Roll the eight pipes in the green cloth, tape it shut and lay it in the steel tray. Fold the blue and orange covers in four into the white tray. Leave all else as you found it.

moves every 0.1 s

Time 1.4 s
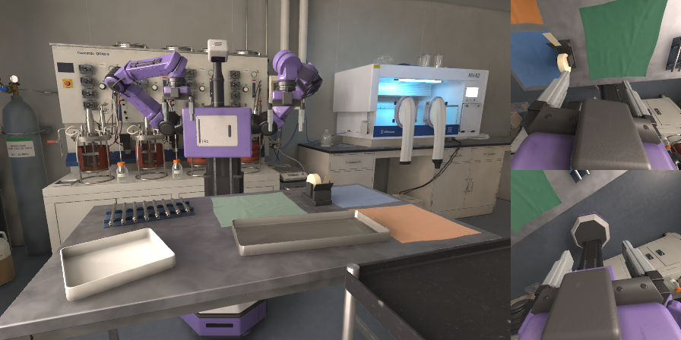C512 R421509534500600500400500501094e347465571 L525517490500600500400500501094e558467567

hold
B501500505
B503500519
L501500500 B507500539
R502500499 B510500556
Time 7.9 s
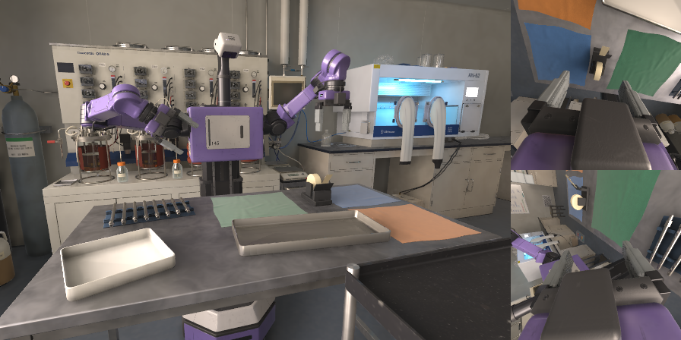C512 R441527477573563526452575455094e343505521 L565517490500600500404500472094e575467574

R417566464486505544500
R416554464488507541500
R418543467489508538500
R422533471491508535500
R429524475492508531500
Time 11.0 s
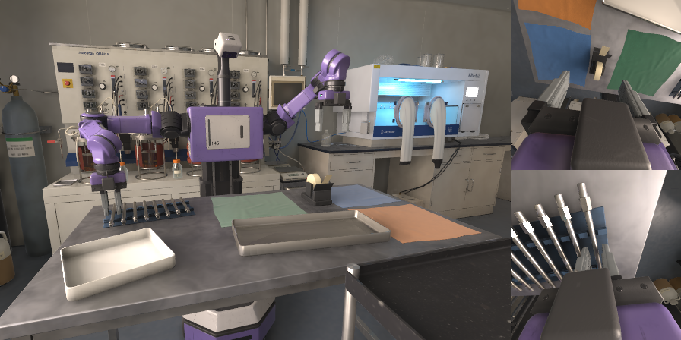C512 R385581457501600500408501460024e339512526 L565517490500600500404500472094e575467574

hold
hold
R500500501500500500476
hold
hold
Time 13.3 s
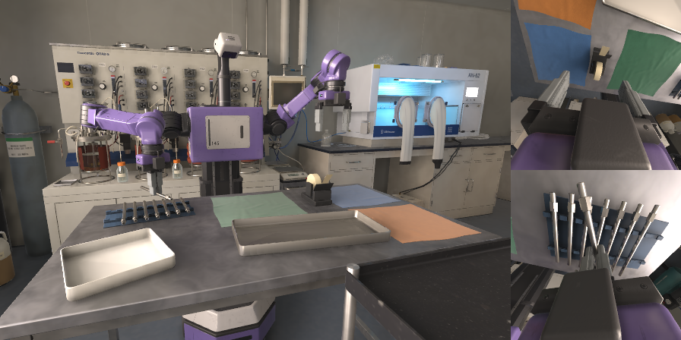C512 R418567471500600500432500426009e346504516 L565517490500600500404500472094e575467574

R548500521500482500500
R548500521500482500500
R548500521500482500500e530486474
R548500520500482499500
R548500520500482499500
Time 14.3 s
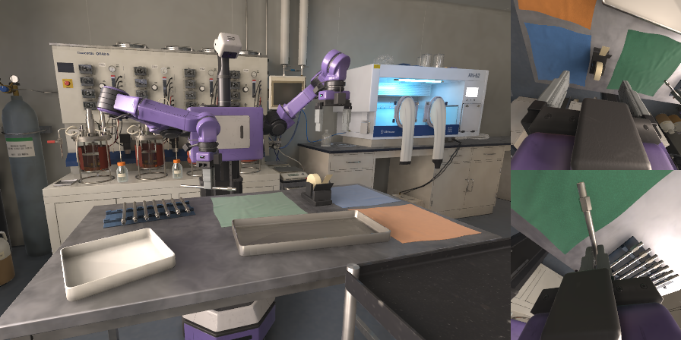C512 R459567488499600500480500402009e376492495 L565517490500600500404500472094e575467574

R548500520500482500500e547499484
R548500520500482500500
R548499520500482499500
R548499520500482499500
R548499520500482499500e548503495
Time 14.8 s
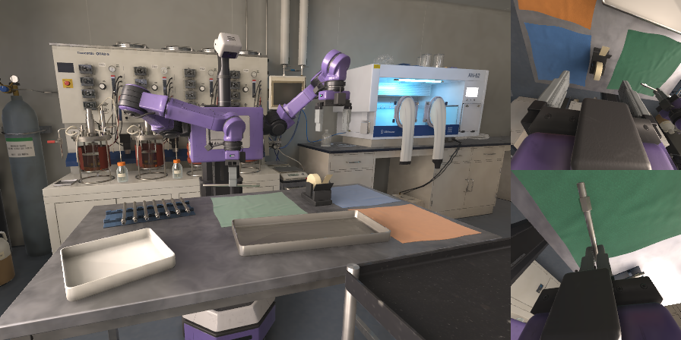C512 R480568497499600500507500400009e397491489 L565517490500600500404500472094e575467574

R546502518500483499500e546507497
R542505517500485499500e542510498
R533510513500488499500e533512499
R524516509500491499500
R514523504
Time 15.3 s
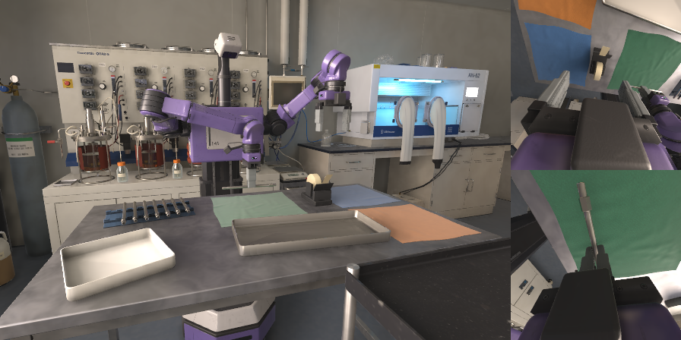C512 R495572503499600500527500404009e414495488 L565517490500600500404500472094e575467574

R507528502
R502527500
R500522500
R499512500
R499505500e500506499
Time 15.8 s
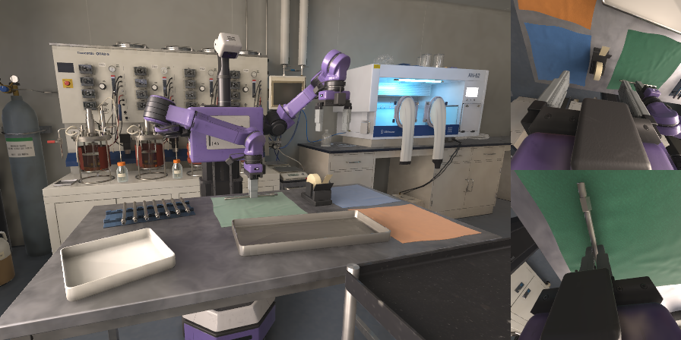C512 R496581504500600500528500404009e418500487 L565517490500600500404500472094e575467574

hold
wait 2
R500500500
R500501500
R500502500
R500503500
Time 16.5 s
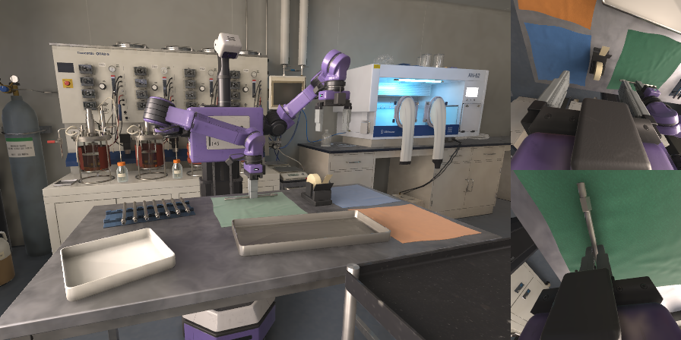C512 R496581503500600500527500404009e418501487 L565517490500600500404500472094e575467574

R500503500500499500500
R500503500
R500503500
R500503500
R500503500
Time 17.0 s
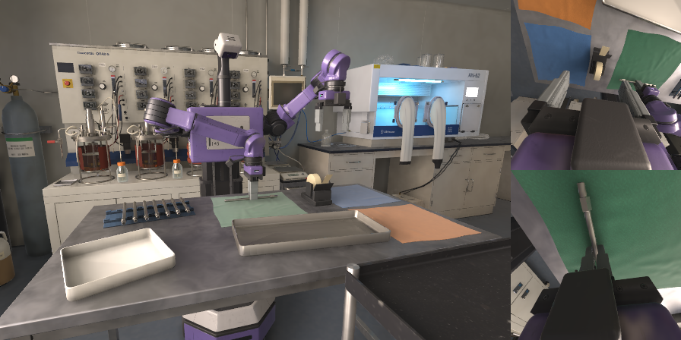C512 R496583503500600500528500404009e418502487 L565517490500600500404500472094e575467574

R499503500
R499503500
R499504500
R499504500499500501500
R500500500500500500500
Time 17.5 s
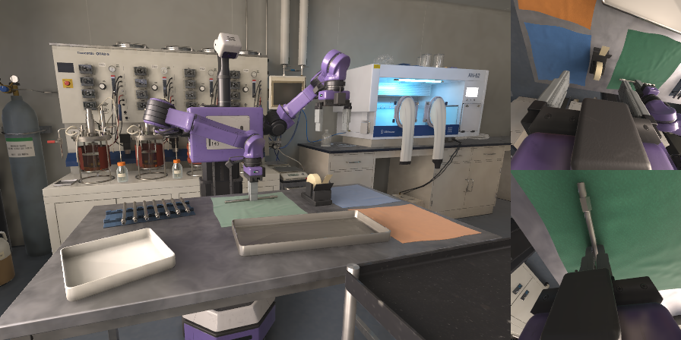C512 R496584503501600500528500404009e418502487 L565517491500600500404500472094e575467574

R500500500500500501500
hold
hold
hold
hold
R499500500499500501510
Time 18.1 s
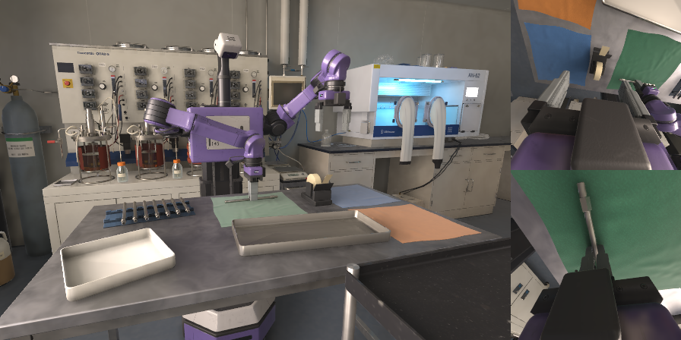C512 R496583503500600500528500404009e418502487 L565517490500600500404500472094e575467574

R499500500499500501509
hold
hold
hold
hold
R500494500
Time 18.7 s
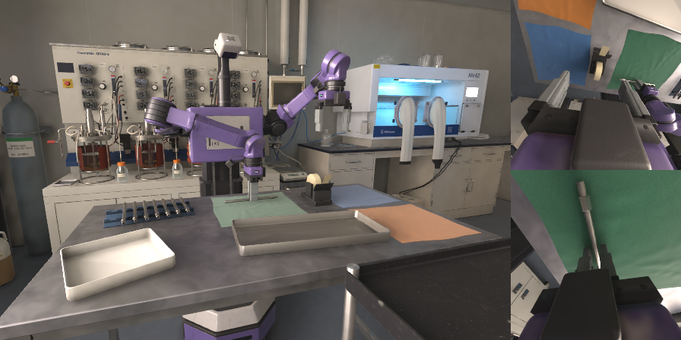C512 R496583503499600499528500404018e418502487 L565517490500600500404500472094e575467574

R500487500
R500477500
R498471500
R494469498500502500500e488484502
R487473495500505500500
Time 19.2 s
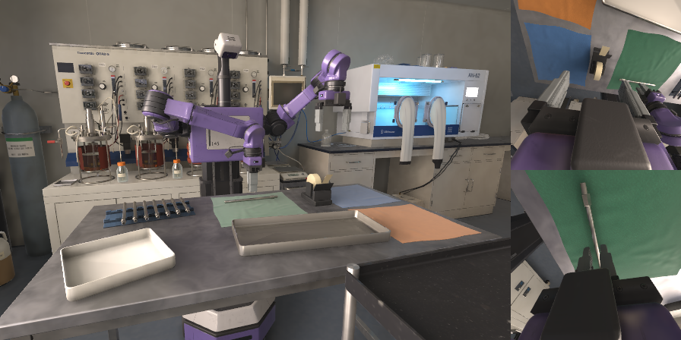C512 R495574503500600499528499404018e416496488 L565517490500600500404500472094e575467574

R477480490501510500500
R466486485501514500500
R456492481501518500500e454491501
R449496479500520500500e448495503
R446499477500522500500e445498506
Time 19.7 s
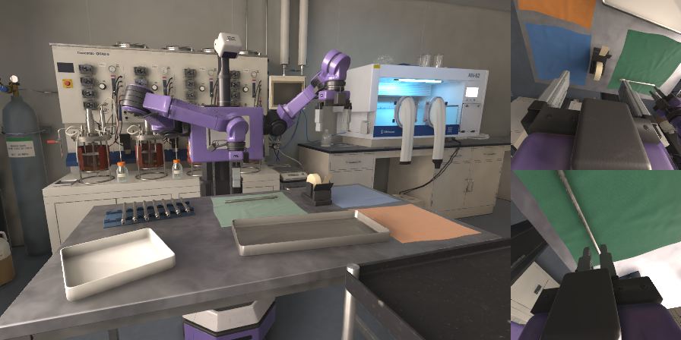C512 R479568496500600500504500400018e400491489 L565517490500600500404500472094e575467574

R444501476500522501503e444499510
R444501476500523501500e445501513
R444500476500523501500e446504516
R444500476500523500500
R444501476500522501500
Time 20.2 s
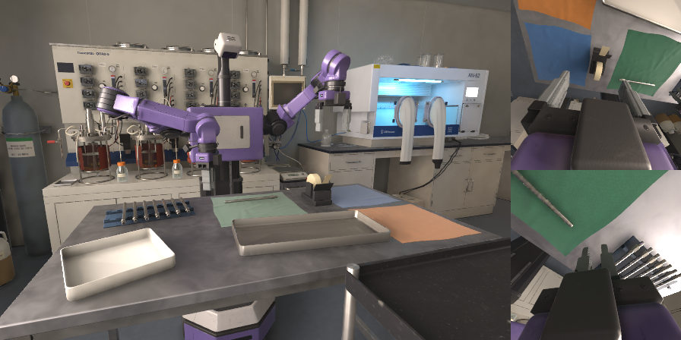C512 R457568487500600500474500403021e376492495 L565517490500600500404500472094e575467574

R444501476500522501500
R444501476500522501500e454512527
R444500476500523501500e455515529
R444500476500523501500e458518530
R444500476500523501500e465518529
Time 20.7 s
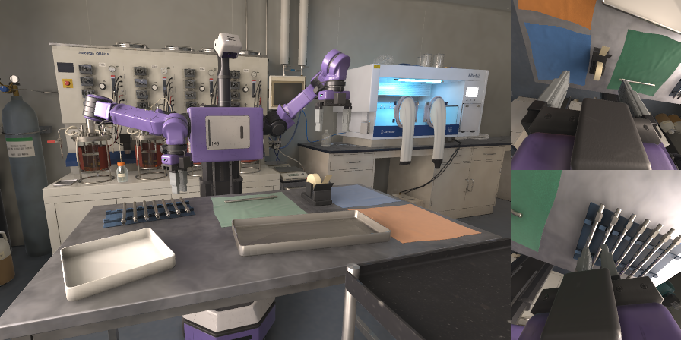C512 R431568476501600500441500419021e356497507 L565517490500600500404500472094e575467574

R444501475500523501503e467519530
R443501475500523501500
R444501475500523501500
R445501476500522501500
R447502478500521501500
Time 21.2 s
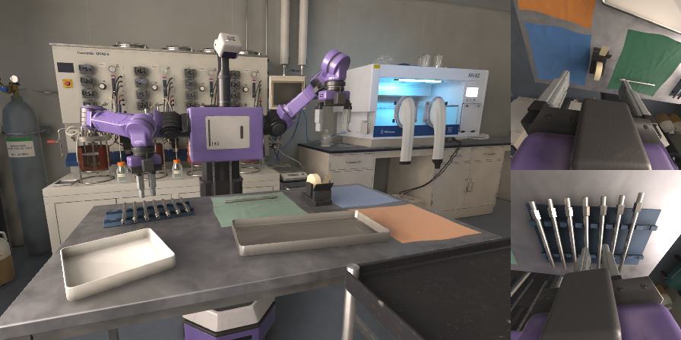C512 R407569466501600500418501443024e344506519 L565517490500600500404500472094e575467574

R454505480500518501500
R461509483500515501500
R472514488500511501500
R481517492500508501500
R490521496
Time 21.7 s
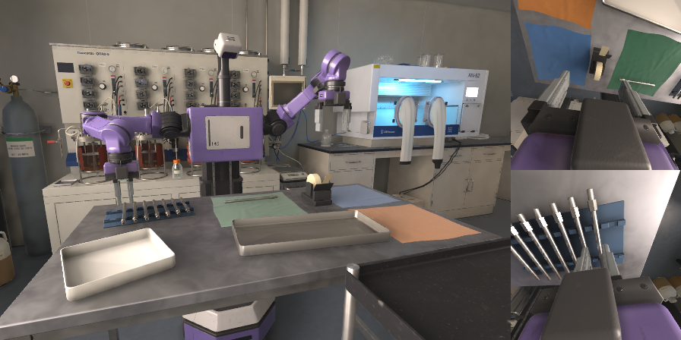C512 R393573460500600501408500460024e340511525 L565517490500600500404500472094e575467574

R495523498500502500500
R499521499
R500516500
R500510500
hold
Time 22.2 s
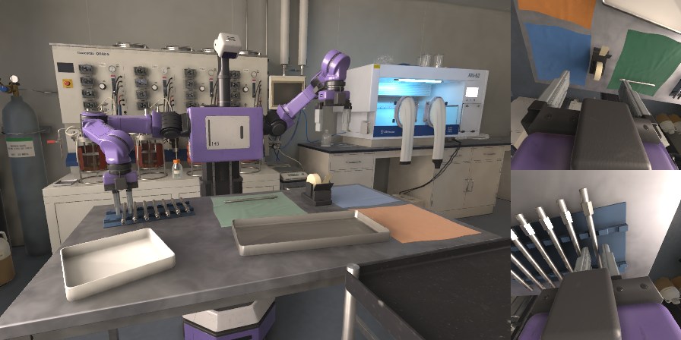C512 R393581460500600501408500460024e341511524 L565517490500600500404500472094e575467574

hold
hold
R500500500500500500476
hold
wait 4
R500494501
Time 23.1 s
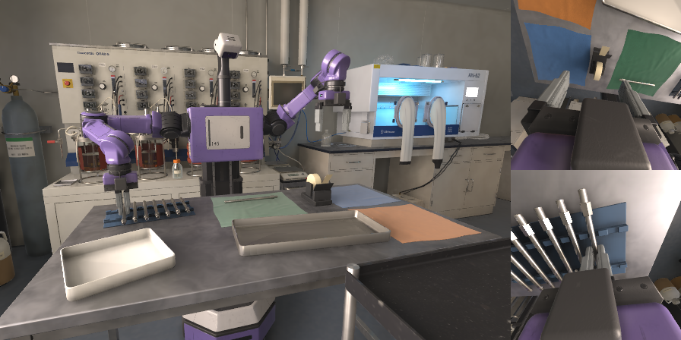C512 R393581460500600500408500460009e341511524 L565517490500600500404500472094e575467574

R500487501
R501477500
R503472501500499500500
R510472504500496500500
R519476507500492500500
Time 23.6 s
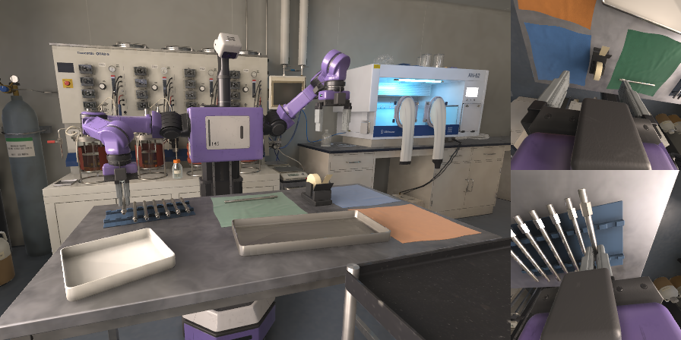C512 R394572460500600500409501459009e340511525 L565517490500600500404500472094e575467574

R532484511500487500500
R541491515500484500500
R549497518500481500500e514486479
R552499519500479500500
R553500519500478500500
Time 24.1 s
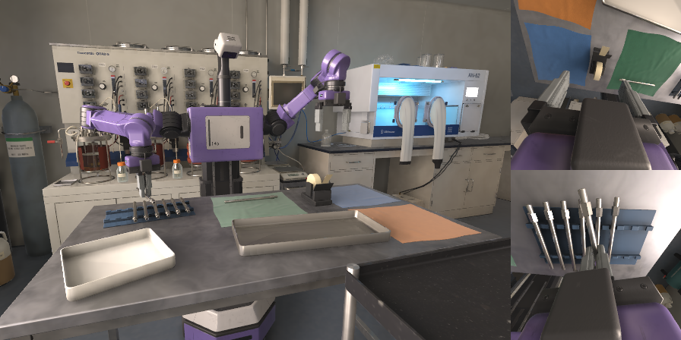C512 R408568466500600500419500442009e345505518 L565517490500600500404500472094e575467574

R554500519500478499500
R554500520500479499500
R554500520500479499500
R554499520500478499500
R554500520500478499500e538486473
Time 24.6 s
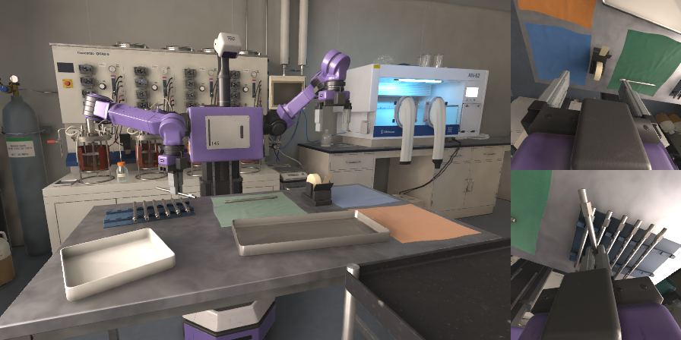C512 R434568475500600500444500417009e358496505 L565517490500600500404500472094e575467574

R554500519500478499500e542491473
R554500519500479499500e544492475
R554499519500479499500e546493477
R554499520500478499500e548494479
R554499519500478499500e549495482
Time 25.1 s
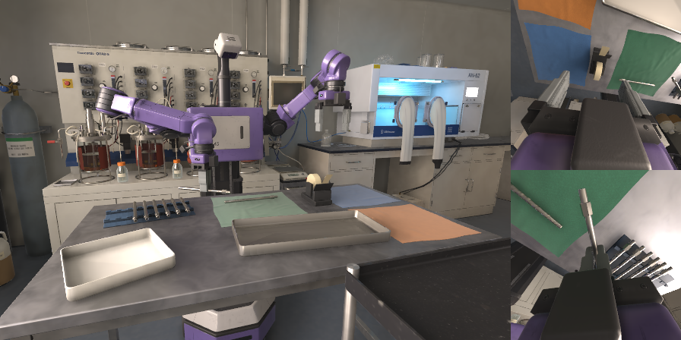C512 R457568483500600500473500404009e377492494 L565517490500600500404500472094e575467574

R554500519500478499500e551498484
R554500519500479499500e552500487
R554499519500479499500e552504489
R554499519500479499500e552505492
R552501518499479499500e551507495
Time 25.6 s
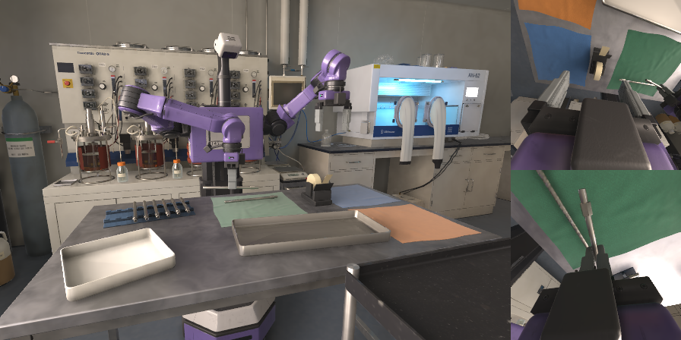C512 R478568490499600501502501400009e399492489 L565517490500600500404500472094e575467574

R546504516499481499500e546508498
R539508513499485499500e538511499
R528513509500489499500
R519518506500493499500
R509523503
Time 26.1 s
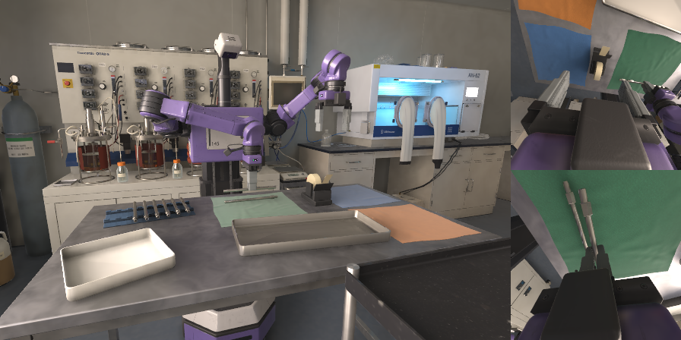C512 R496572496500600500527500404009e415496488 L565517490500600500404500472094e575467574

R503525501
R500523499
R500519499500500500500
R500513500
R500508500
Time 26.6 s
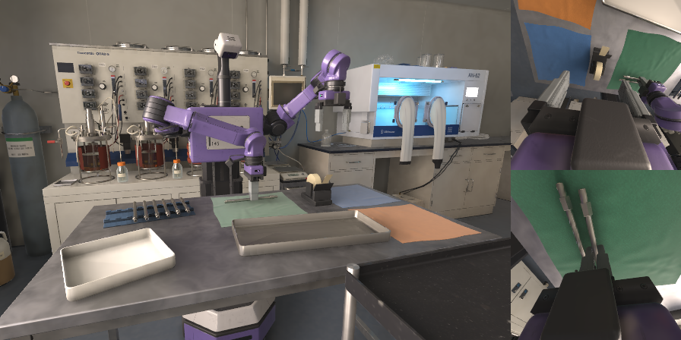C512 R497581497500600500528500404009e417501487 L565517490500600500404500472094e575467574

hold
R500502500
hold
R500500500
hold
R499500500500500500510
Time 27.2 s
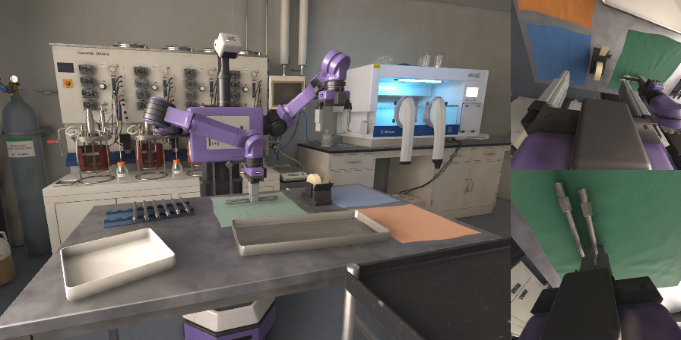C512 R497583497500600500528500404009e418501487 L565517490500600500404500472094e575467574

R500500500500500500509e499504499
hold
R500500500
hold
hold
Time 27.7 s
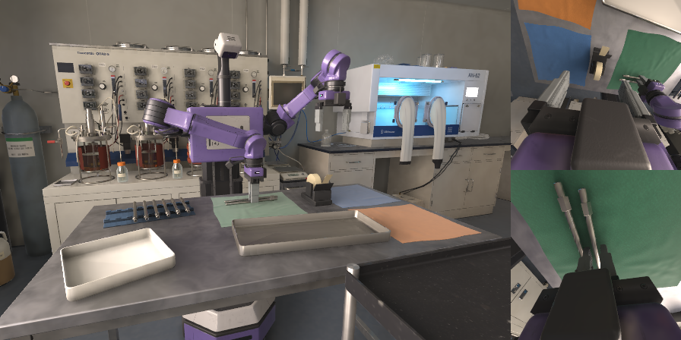C512 R497583497500600500528500404018e417502487 L565517490500600500404500472094e575467574

R500494501
R500487500
R500477500
R498471500
R493471498500502500500e490485502
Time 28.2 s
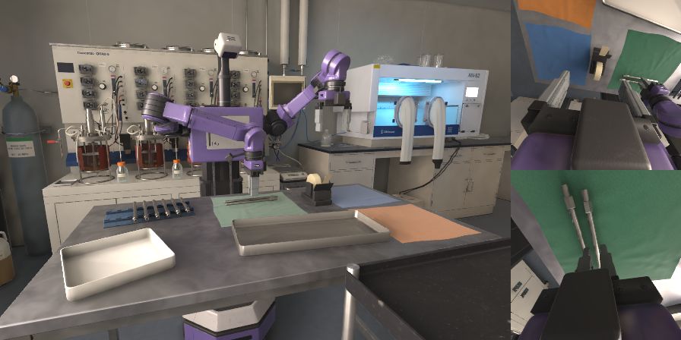C512 R496575497500600500528500404018e416498487 L565517490500600500404500472094e575467574

R487474496500505500500
R477481492500510500500
R468486489500514500500
R458493485500518500500e459490502
R453496483500520501500e454494503
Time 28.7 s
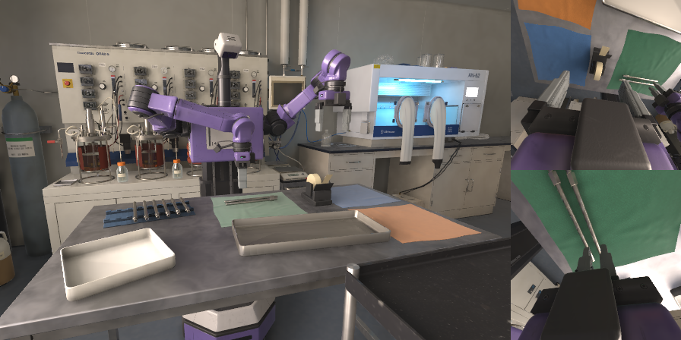C512 R484568493501600500510500401018e405492488 L565517490500600500404500472094e575467574

R449499482500522501500e451497505
R448500481500522501503e450497508
R447501481501523500500e449497512
R447500481501523500500e450499515
R447500482500523500500e451502517
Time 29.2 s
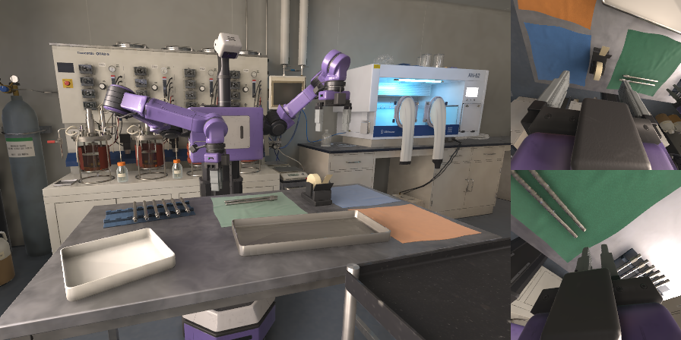C512 R462568485501600500477500403021e383491492 L565517490500600500404500472094e575467574

R448500482500523501500e452504519
R448500482500522501500e456508520
R447501481500522501500
R447500481500522501500
R447500481500523501500
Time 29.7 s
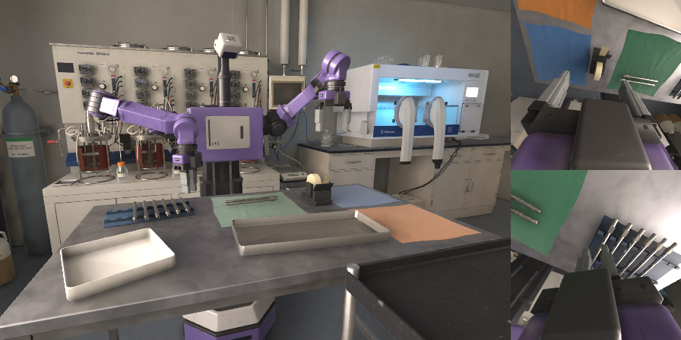C512 R440568477501600500446500416021e363494502 L565517490500600500404500472094e575467574

R447500481500523501500
R448500481500523501503e466518527
R447500481500523501500
R447500481500522501500
R448501481500522501500
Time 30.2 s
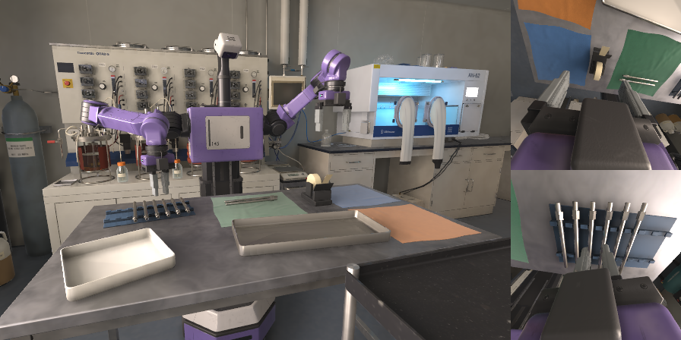C512 R419568470501600500423500436024e348501514 L565517490500600500404500472094e575468574

R452503482500520501500
R458506484500518501500
R465509487500515501500
R475513491500511501500
R483517494500507501500
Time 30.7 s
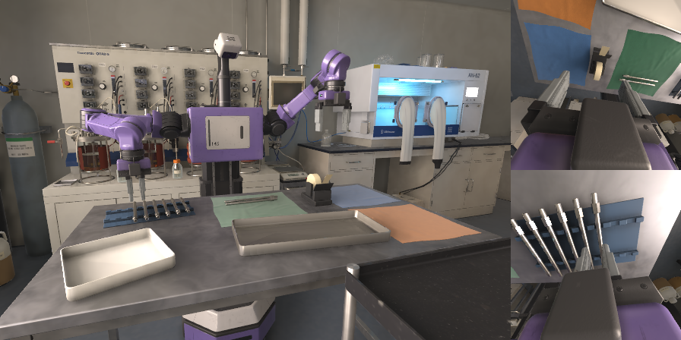C512 R401572464500600500409500458024e342508522 L565517490500600500404500472094e575467574

R491521497
R496523499500502500500
R499521500
R500516500
hold
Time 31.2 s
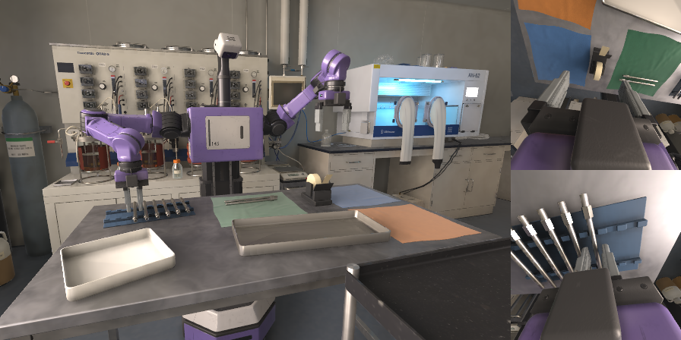C512 R400580463500600500408500461024e342509522 L565517490500600500404500472094e575467574

R500504500
hold
hold
hold
R500500500500500500476
hold
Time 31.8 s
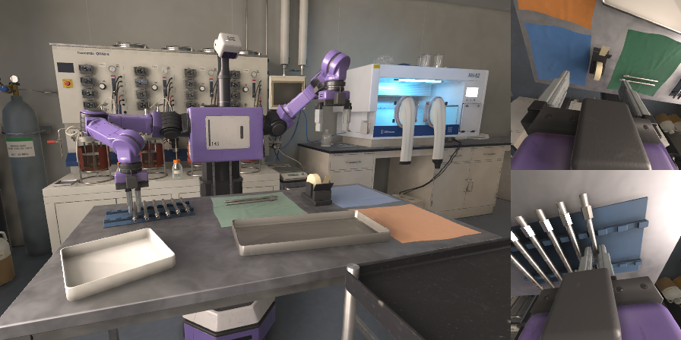C512 R400581463500600500408500461009e342509522 L565517490500600500404500472094e575467574

hold
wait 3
R500494500
R501487500
R502477501500499500500
R504472502500498500500
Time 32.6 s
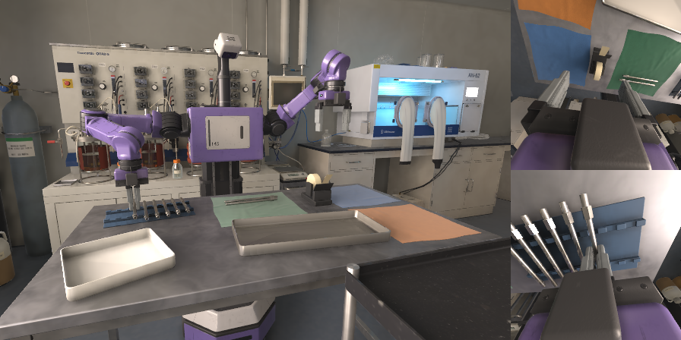C512 R400577463500600500408500461009e342509522 L565517490500600500404500472094e575467574

R511472504500495500500
R521477506500491500500
R534486509500486500500
R544492512500481500500e517483478
R551497515500478500500e523481473
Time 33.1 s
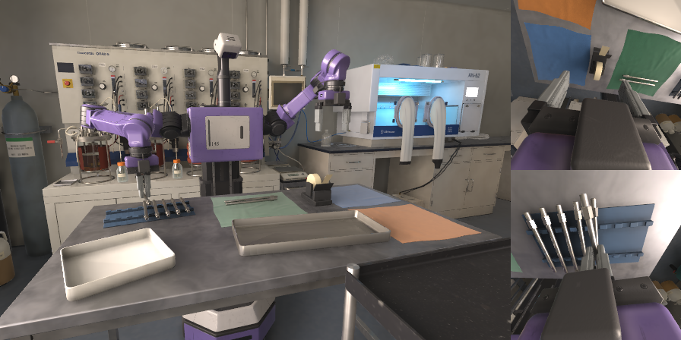C512 R410568466500600500415500447009e345504518 L565517490500600500404500472094e575467574

R553499516500477500500e527482471
R554500516500477499500e530481471
R555500516500477499500e533483471
R555500515500477499500e536485471
R555499515500477499500e539486472
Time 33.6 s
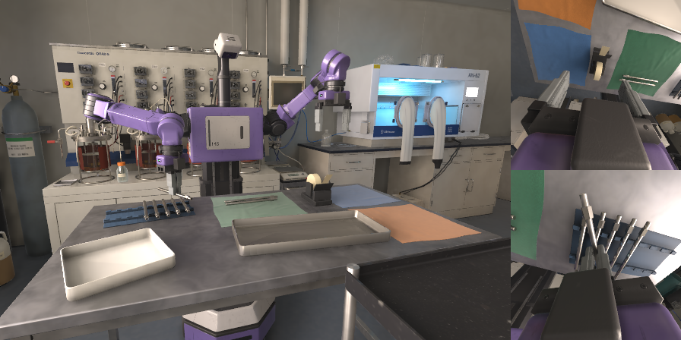C512 R433568473499600500438500422009e358496505 L565517490500600500404500472094e575468574

R555499515500477499500e541487474
R555500516500476499500e545491475
R555500516500476499500e546494477
R554500515500476499500e547497479
R554499515500477499500e548498482
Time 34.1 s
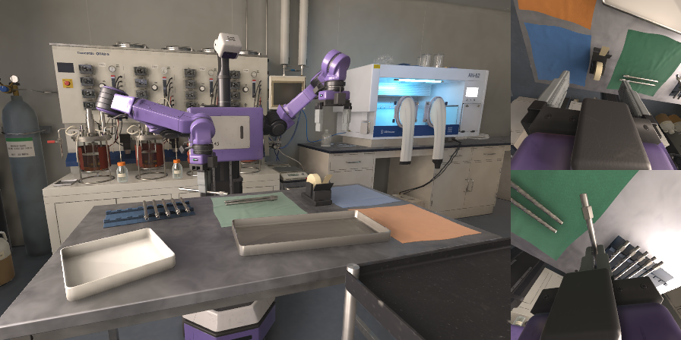C512 R457568479500600500469500405009e377492494 L565517490500600500404500472094e575467574

R555500516500477499500e550500484
R555499516500477499500e551501487
R555500515500477500500e551504489
R554500515500477500500e551506492
R553501514500478499500e549508495
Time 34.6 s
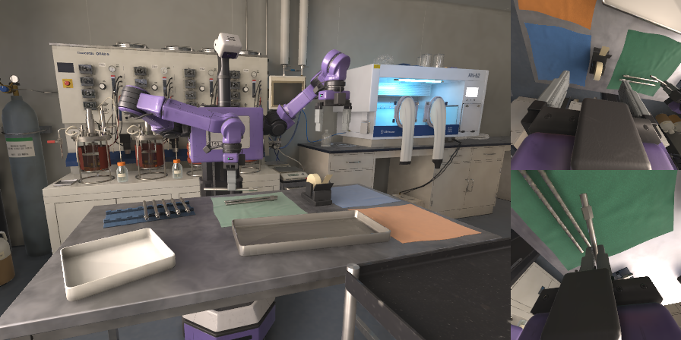C512 R480568486499600500503500400009e399492488 L565517490500600500404500472094e575467574

R548503513500480499500e543510497
R540507510499483499500
R529513507499487499500
R519518505499491499500
R510523502
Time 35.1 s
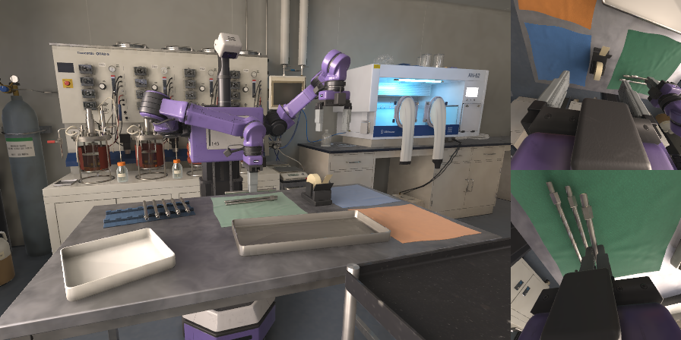C512 R496572490500600500527500404009e415497488 L565517490500600500404500472094e575467574

R504525500
R501523499
R500520500e502512498
R500513500e501511498
R499509500
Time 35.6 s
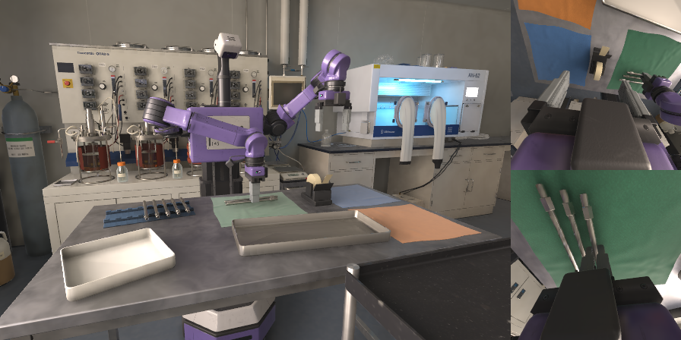C512 R498582490500600500528500404009e417502487 L565517490500600500404500472094e575467574

R499504500
hold
hold
R500500500
hold
R500500500500500500510
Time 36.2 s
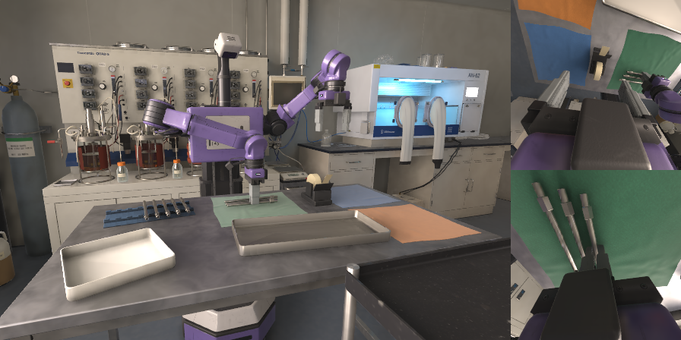C512 R497583490500600500528500404009e417503487 L565517490500600500404500472094e575467574

R500500500500500500509
hold
hold
hold
hold
R500494500
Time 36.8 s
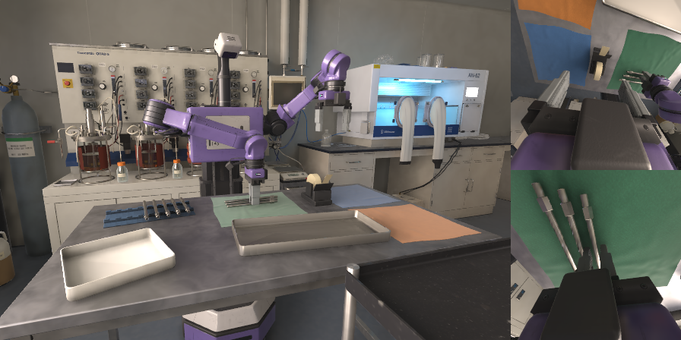C512 R497583490500600500528500404018e417503487 L565517490500600500404500472094e575467574

R500487500
R500477500
R499471500
R495471499500502500500
R490474498500505500500e487485502
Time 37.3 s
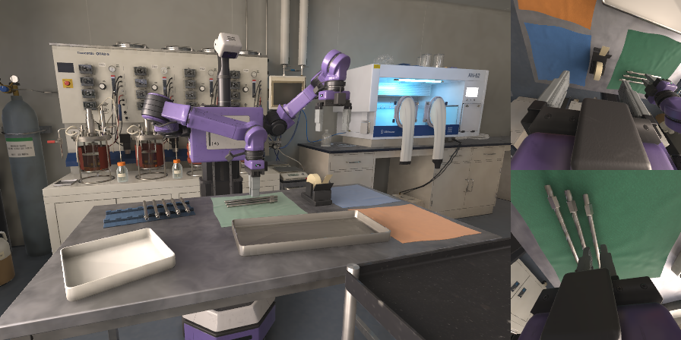C512 R497574490500600500528499404018e416497488 L565517490500600500404500472094e575467574

R481481496501510500500e480488501
R475486494501514500500e473491500
R467492492500518500500
R463497491500521501500
R460500490500522501500
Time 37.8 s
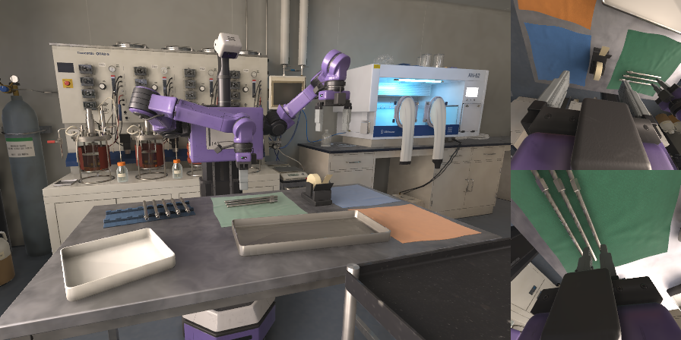C512 R486568488500600500507499400018e404492488 L565517490500600500404500472094e575467574

R460500490501523500503e463493505
R459500490500522500500e461496506
R459500491500522500500e462498507
R459500491500522501500
R459500490500523501500
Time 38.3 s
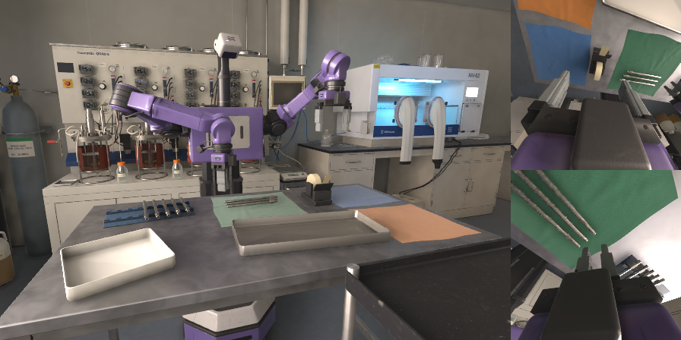C512 R469568483501600500474500403021e388490491 L565517490500600500404500472094e575467574

R460500490500523501500
R460500490500522500500e464500514
R459500491501522500500e464503515
R459500491501522500500e464505516
R459500490500522501500e466505517
